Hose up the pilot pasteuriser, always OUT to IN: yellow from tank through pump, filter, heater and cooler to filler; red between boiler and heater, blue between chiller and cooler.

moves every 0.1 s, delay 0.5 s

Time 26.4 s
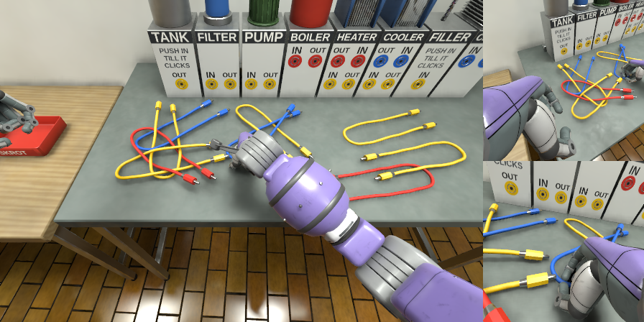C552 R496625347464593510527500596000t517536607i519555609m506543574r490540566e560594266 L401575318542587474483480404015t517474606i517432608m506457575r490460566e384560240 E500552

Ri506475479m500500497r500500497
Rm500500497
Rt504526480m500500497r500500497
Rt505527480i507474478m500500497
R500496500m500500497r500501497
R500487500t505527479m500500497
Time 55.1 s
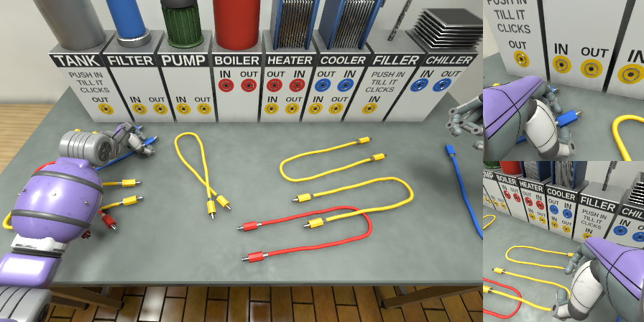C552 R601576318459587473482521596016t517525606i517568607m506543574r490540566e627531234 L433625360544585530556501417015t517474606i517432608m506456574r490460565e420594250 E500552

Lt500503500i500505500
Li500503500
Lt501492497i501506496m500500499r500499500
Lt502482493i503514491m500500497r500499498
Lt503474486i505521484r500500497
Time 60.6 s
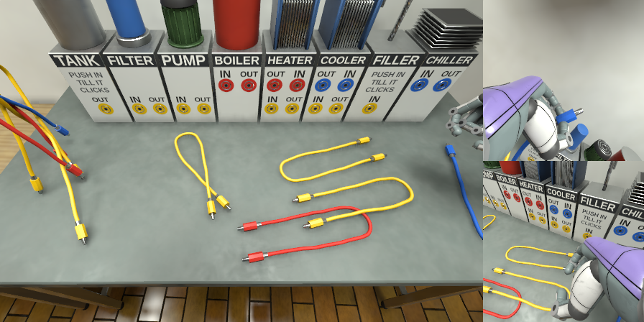C552 R601576318459587473482521596016t517525606i517568607m506543574r490540566e628531234 L397481339571551548556500417002t518465605i518441609m506455563r490457556e392527272 E500552

hold
hold
hold
hold
hold
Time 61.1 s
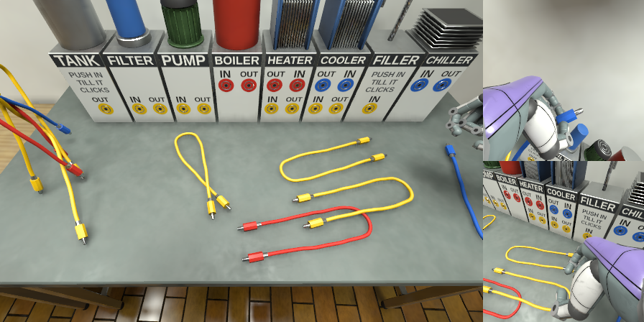C552 R601576318459587473482521596016t517525606i517568607m506543574r490540566e628531234 L397481339571551548556500417002t518465605i518441609m506455563r490457556e392527272 E500552

E512496
E538489
E572479
E602471
E619466
E617466
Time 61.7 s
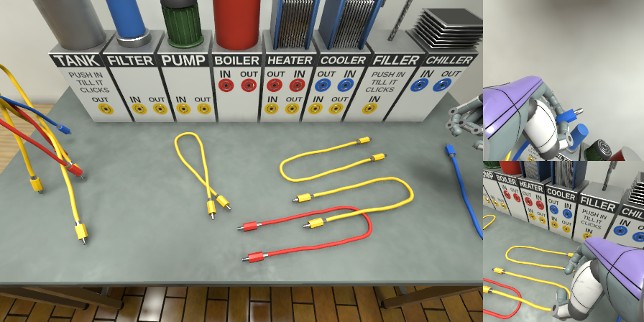C552 R602576317458587474482521596016t517525606i517568607m506543574r490540566e628531233 L398481340572551548555500417002t518465605i518441609m506455563r490457556e392527273 E500552

E597472
E564482
hold
hold
hold
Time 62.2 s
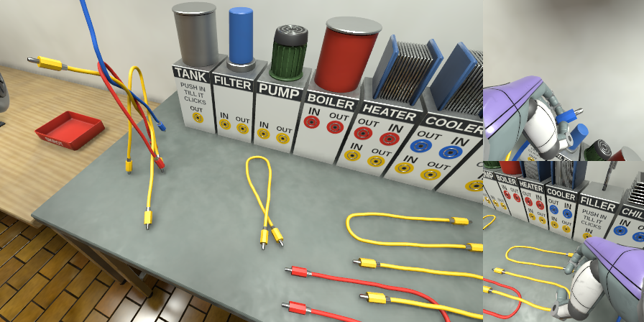C544 R632580256451587497531521593016t517525606i517568607m506543574r490540566e614534170 L465485374586551507508500400002t518465605i518441609m506455563r490457556e427530319 E529544

hold
hold
Lt504476485
L500500499
L503499496
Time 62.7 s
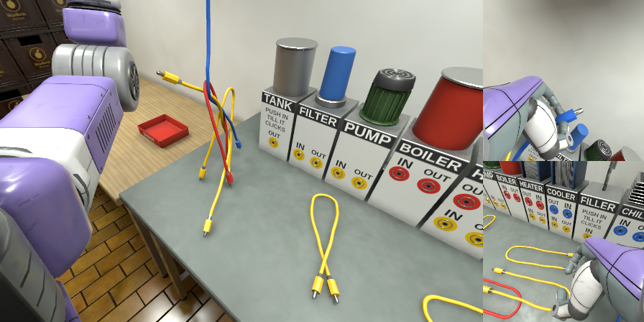C540 R635581226452587508551521584016t517525606i517568607m506543574r490540566e598536145 L499486378585551488486500401002t518465605i518441609m506455563r490457556e449532332 E542540

L507499492500502500500e499500500
L513498487500504500500e496501499
L517497482500505500500e499502499
L518496480499506499500
L519497479499506499500e505501501
L519498480500506500500e500500500
L518496480500506499500e502499500
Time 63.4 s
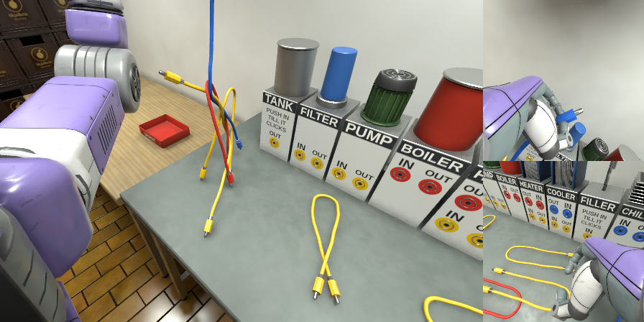C540 R635581225451587508551521584016t517525606i517568607m506543574r490540566e598536145 L502486375585551486483500401002t518465605i518441609m506455563r490457556e448532332 E542540

L518495479500506499500e508499501
L520498480499506500500e510501501
L520497480499506500500e511501501
L519496479500506499500
L516498483500505499500
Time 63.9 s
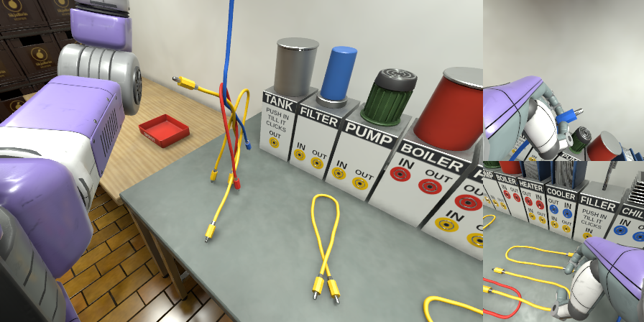C540 R635581226452587508551520584016t517525606i517568607m506543574r490540566e598536145 L512484364584549477473500404002t518465605i518441609m506455563r490457556e450533332 E542540

L513498486500504499500
L509498490500503500500
L507498493500503500500
L504499496
hold
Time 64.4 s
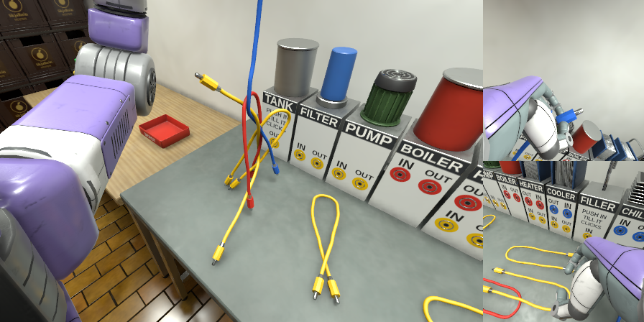C540 R635581226452587508551521584016t517525606i517568607m506543574r490540566e598536145 L522483353582547468463500407002t518465605i518441609m506455563r490457556e456533333 E542540

hold
L499499500t504476486i507528476
hold
hold
hold
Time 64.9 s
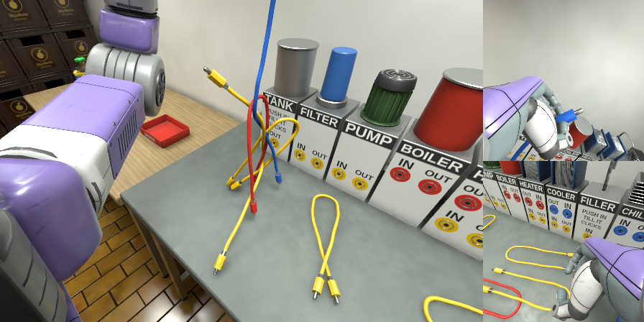C540 R635581226452587508551521584016t517525606i517568607m506543574r490540566e598536145 L525483349581547464460500409002t518465605i518441609m506455563r490457556e458533333 E542540

hold
hold
hold
hold
hold
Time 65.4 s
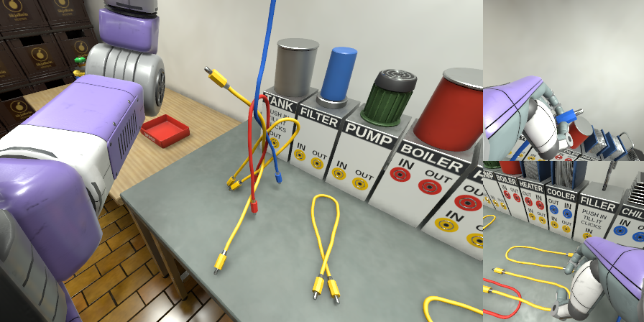C540 R635581226452587508551521584016t517525606i517568607m506543574r490540566e598536145 L525482349581547464460500409003t517466606i518442609m506455563r490457556e458533333 E542540

hold
hold
hold
hold
hold
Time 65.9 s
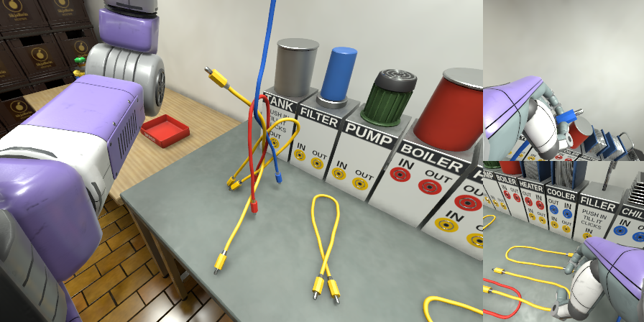C540 R635581226452587508551521584016t517525606i517568607m506543574r490540566e598536145 L525482349581547464460500409003t517466606i518442609m506455563r490457556e458533333 E542540

hold
hold
hold
hold
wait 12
Lt505476486i507527476
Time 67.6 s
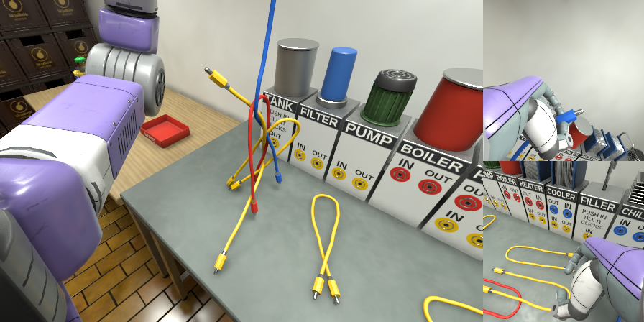C540 R635581226452587508551521584016t517525606i517568607m506543574r490540566e598536145 L525482349581547464460500409003t517466606i518442609m506455563r490457556e458533333 E542540

hold
hold
hold
hold
hold
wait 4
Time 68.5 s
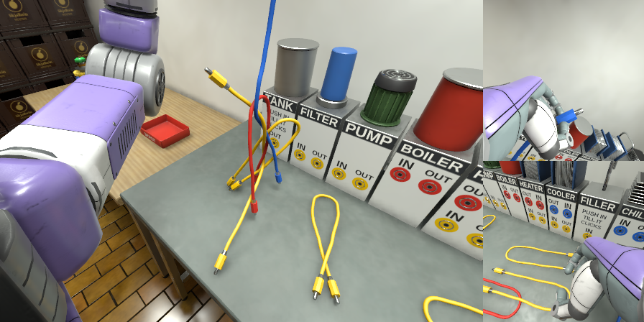C540 R635581226452587508551521584016t517525606i517568607m506543574r490540566e598536145 L525482349581547464460500409003t518466606i518442608m506455563r490457556e458533333 E542540

hold
L506499495500501500500
L513498489500503500500
L522497482500505500500
L527496478500506499500
